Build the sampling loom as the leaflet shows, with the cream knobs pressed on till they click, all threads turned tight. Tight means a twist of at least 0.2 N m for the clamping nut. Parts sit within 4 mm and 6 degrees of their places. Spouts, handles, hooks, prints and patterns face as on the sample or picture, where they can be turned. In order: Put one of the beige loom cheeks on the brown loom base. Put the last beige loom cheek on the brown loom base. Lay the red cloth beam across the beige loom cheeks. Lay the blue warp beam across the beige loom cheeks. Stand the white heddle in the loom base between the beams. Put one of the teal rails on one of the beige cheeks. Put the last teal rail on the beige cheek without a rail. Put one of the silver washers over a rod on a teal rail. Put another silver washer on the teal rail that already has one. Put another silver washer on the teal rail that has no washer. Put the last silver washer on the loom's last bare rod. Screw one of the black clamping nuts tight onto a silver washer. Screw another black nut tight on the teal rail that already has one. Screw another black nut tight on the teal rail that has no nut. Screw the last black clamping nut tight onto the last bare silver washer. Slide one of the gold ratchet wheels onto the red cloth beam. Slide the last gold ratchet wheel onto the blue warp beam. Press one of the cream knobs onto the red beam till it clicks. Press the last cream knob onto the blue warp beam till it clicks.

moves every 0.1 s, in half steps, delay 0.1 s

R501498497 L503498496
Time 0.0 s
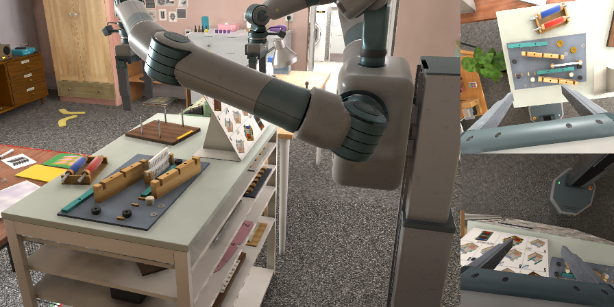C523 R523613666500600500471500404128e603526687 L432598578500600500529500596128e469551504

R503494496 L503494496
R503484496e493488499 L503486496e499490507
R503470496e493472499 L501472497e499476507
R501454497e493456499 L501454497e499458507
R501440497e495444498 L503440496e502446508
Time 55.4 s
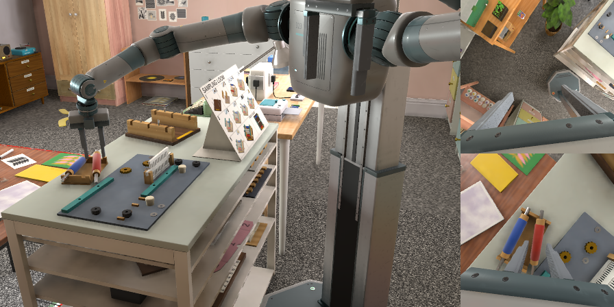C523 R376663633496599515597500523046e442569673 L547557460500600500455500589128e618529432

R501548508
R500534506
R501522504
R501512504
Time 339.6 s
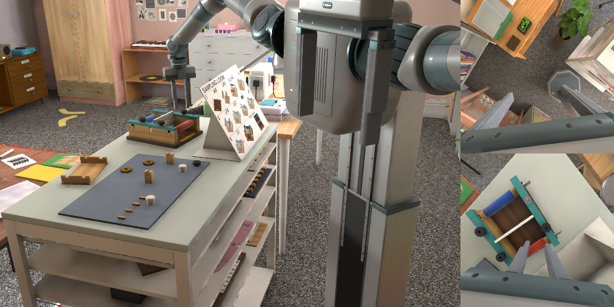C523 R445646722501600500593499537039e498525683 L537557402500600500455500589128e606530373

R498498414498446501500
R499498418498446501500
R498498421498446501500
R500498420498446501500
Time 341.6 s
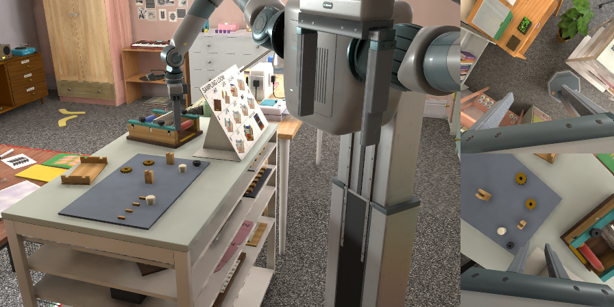C523 R447647662500600501476499597039e498514680 L537557402500600500455500589128e606530373

R538510448498446501500e498506501
R540510451498446501500
R542512455498446501500
R548516456500446500500
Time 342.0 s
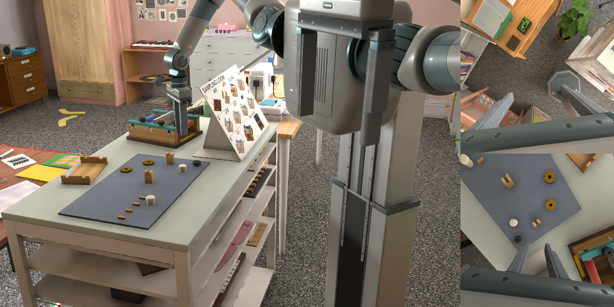C523 R452649654500600500449500586039e498514680 L537557402500600500455500589128e606530373

R552520455500446500500
R553524457499446498500
R551530461499446498500
R545536467499446498500
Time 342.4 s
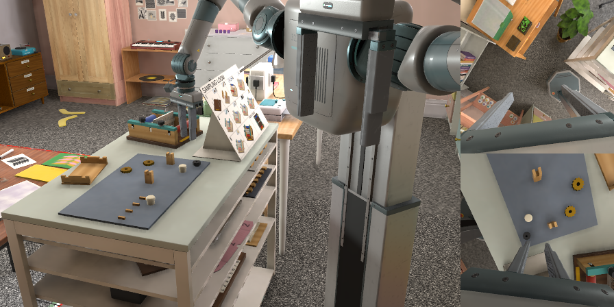C523 R459652647500600501427499568039e496515680 L537557402500600500455500589128e606530373

R537542472500446500500
R528548480500446500500
R521552485500448500500
R514548492500458500500
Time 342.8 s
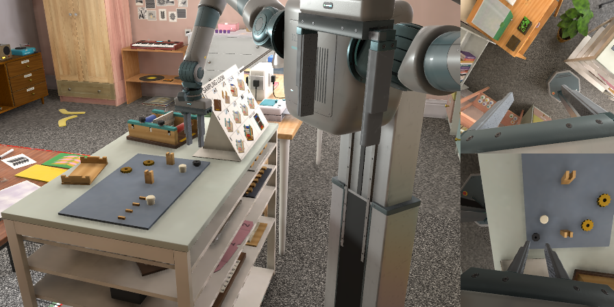C523 R465658643500600500411500545039e493519680 L537557402500600500455500589128e606530373

R508542495500470500500
R504530500500482500500
R503522501
hold
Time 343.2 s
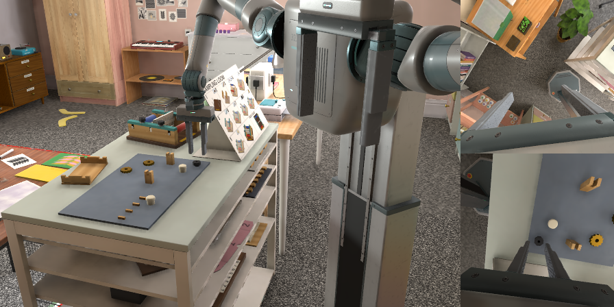C523 R467665641500600500404500526039e490526680 L537557402500600500455500589128e606530373

hold
hold
R502500499
hold
hold
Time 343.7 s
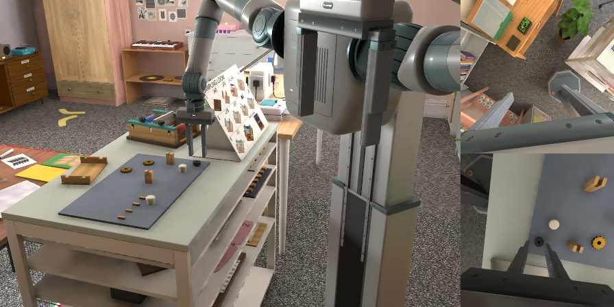C523 R467667642500600500403500525039e489527680 L537557402500600500455500589128e606530373

hold
hold
R500500500
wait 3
R497512499498504501500
R493526497498506501500
R492538498
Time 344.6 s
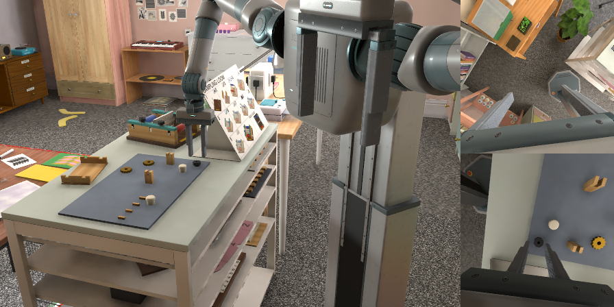C523 R466667641500600500403500525039e489527680 L537557402500600500455500589128e606530373

R494540499
R498534501
R501524502
hold
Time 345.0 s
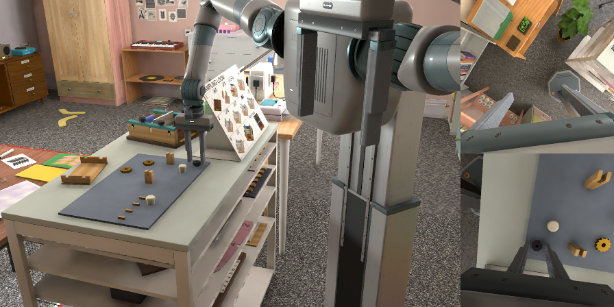C523 R465673641500600499404500527039e487533680 L537557402500600500455500589128e606530373

hold
hold
R503500501500500500461
hold
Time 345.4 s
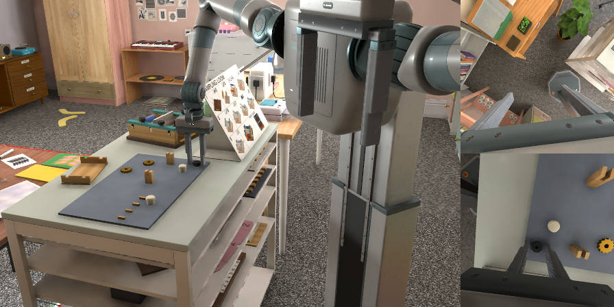C523 R465675641500600500404500528039e487535680 L537557402500600500455500589128e606530373

hold
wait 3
R502478499
R502454499
R500418500
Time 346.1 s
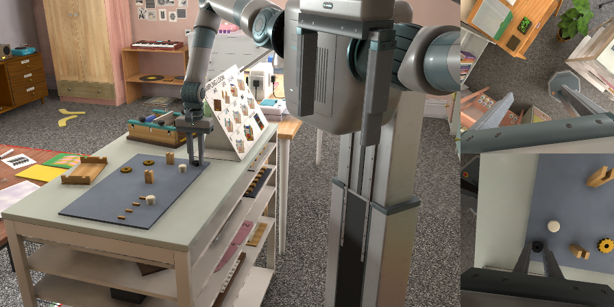C523 R465674641500600500404500528026e487534680 L537557402500600500455500589128e606530373

R502390499
R502370499
R503358501
R503354501
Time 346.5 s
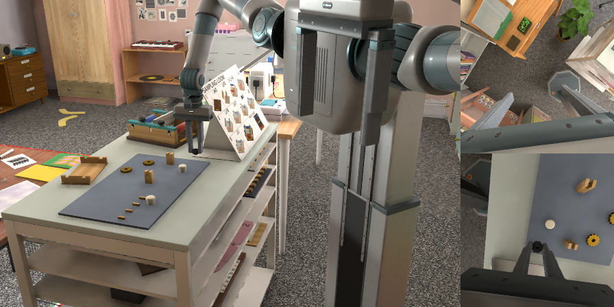C523 R465660641500600500404500528026e491522680 L537557402500600500455500589128e606530373

R502350499e563366465
R502350499
R503350498
R504350500
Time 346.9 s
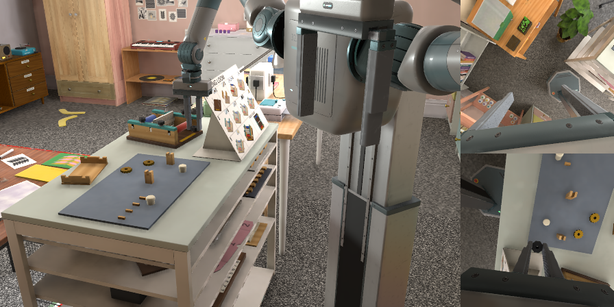C523 R465638641500600500404500528026e501501675 L537557402500600500455500589128e606530373

R503352498
R502356499
R503366498
R503388501e590466486
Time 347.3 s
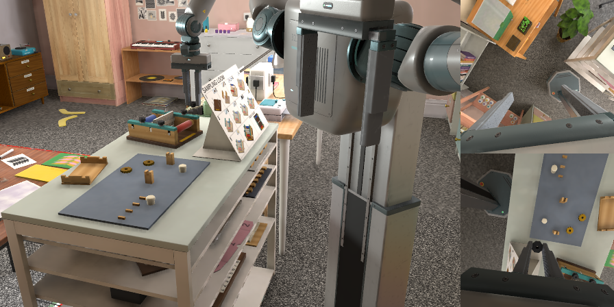C523 R465616641500600500404500527026e514484668 L537557402500600500455500589128e606530373

R503414501e578494503
R503446501e553510514
hold
hold
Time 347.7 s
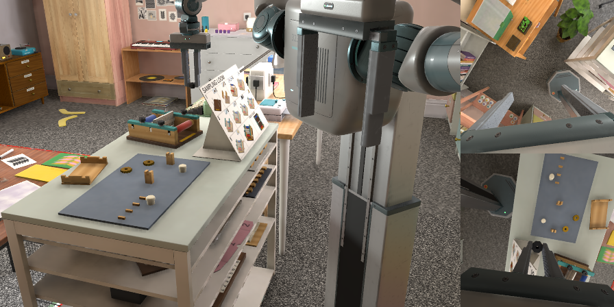C523 R465600641500600500404500527026e527480666 L537557401500600500455500589128e606530373

hold
hold
R503498501
hold
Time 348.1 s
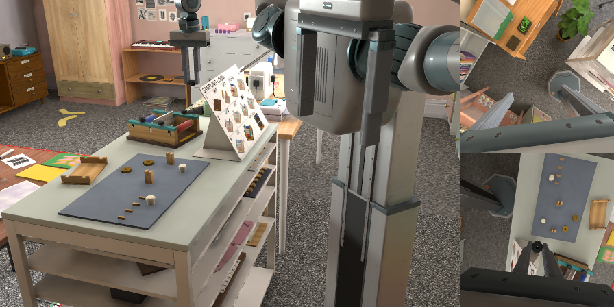C523 R465599641500600500404500527026e528480667 L537557402500600500455500589128e606530373

B497496500
B491489500
B484481500
B477473499
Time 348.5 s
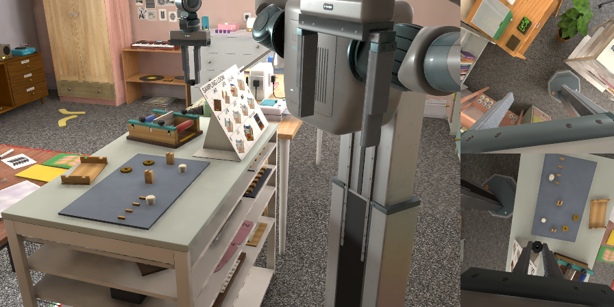C523 R466599642500600500404500527026e529480669 L537558402500600501455499589128e607530375

B471466499
B466459499
B462454500
B458450499
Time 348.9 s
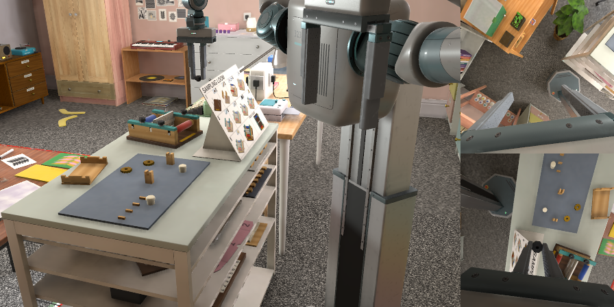C523 R470599660500600500404500528026e533480686 L541557420500600500455500589128e610530392

B455447499
B454446499
B454445499
B454445499
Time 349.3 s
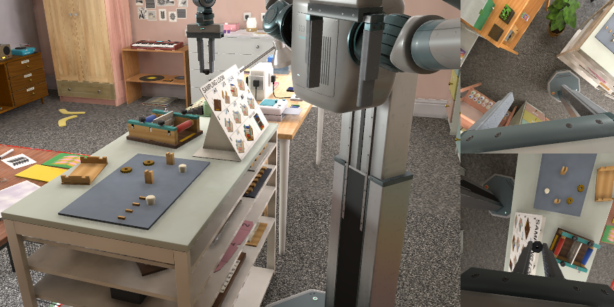C523 R477599687500600500404500528026e540480713 L547558448500600500455500589128e616530419

B455447499
B458450499
B462455499
B467459499
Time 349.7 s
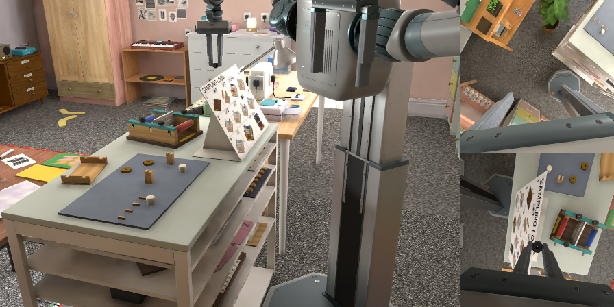C523 R484599716500600499404500528026e546480741 L553557476500600500455500589128e622530447

B472466500
B477473500
B483481500
B490488499
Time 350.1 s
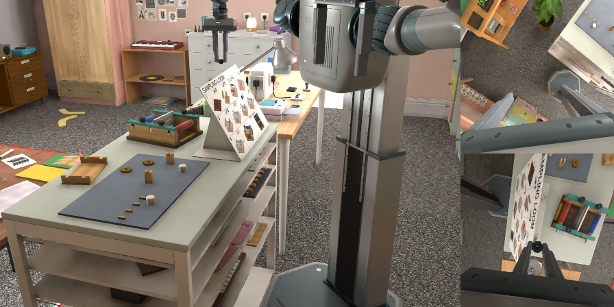C523 R488600735500600499404500528026e551480760 L557557495500600500455500590128e627530465

hold
hold
hold
hold
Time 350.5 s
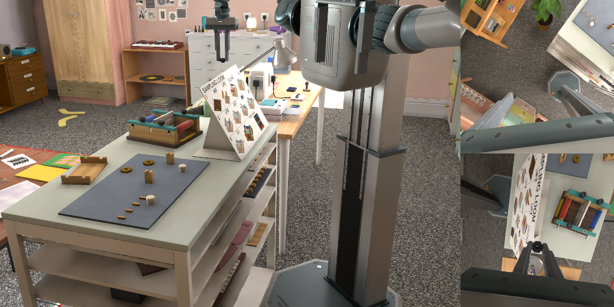C523 R489599739500600499404500528026e552480764 L558557498500600500456500590128e627530469

hold
hold
hold
hold
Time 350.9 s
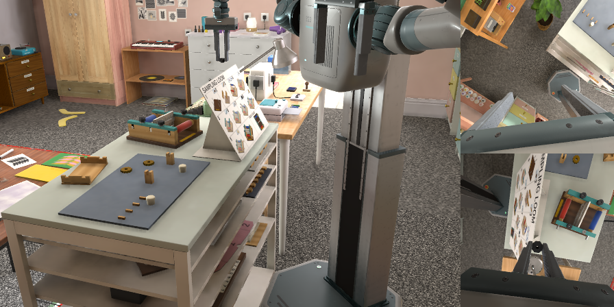C523 R489599738500600500404500528026e552480764 L558557498500600500456500590128e627530469

hold
hold
E514503
E541508
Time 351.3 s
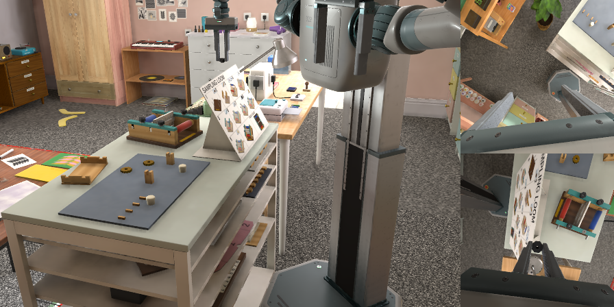C523 R489599738500600500404500528026e552480764 L558557498500600500456500590128e627530469

E573515
E592519
E589518
E564513
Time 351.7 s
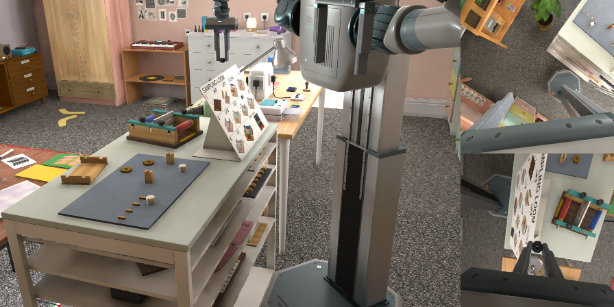C523 R489599738500600500404500528026e552480764 L558557498500600500456500590128e627530469

hold
hold
hold
hold
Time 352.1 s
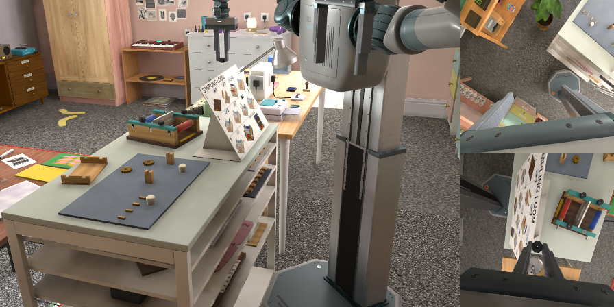C523 R489599738500600500404500528026e552480764 L558557498500600500456500590128e627530469

hold
hold
R487500512500494500500
R471502524500486500500
R442508539500474500500
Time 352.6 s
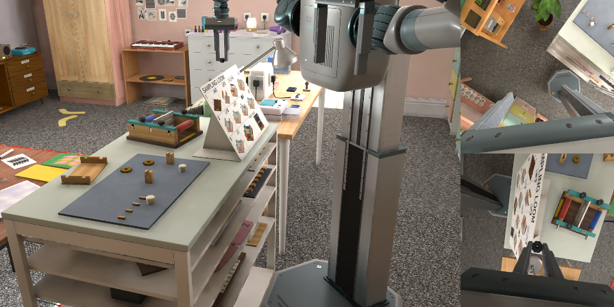C523 R488599739500600500404500527026e552481764 L558557498500600500456500590128e627530469

R415516550500464500500
R394528553500458500500
R377538549500456502500
R372548538500456502500
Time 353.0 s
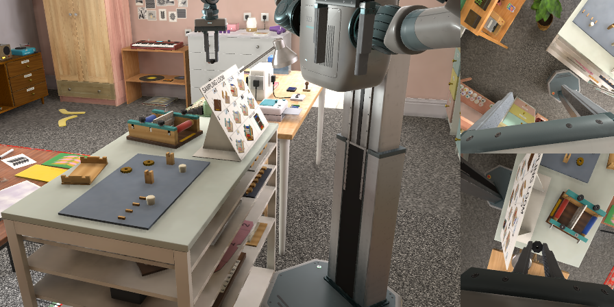C523 R476602746501600499400501510026e545488769 L558557498500600500456500590128e627530469

R368556526500458502500
R371564513500460502500
R370568506502460502500
R373574501502460502500
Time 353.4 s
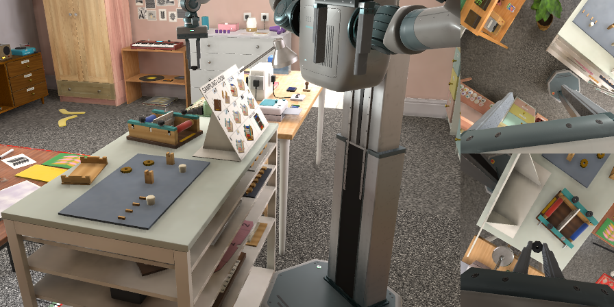C523 R456610750501600499401501487026e529502774 L558557498500600500456500590128e627530469

R375578499502458502500
R383586496500456502500
R393598497500454502500
R411612497500454502500
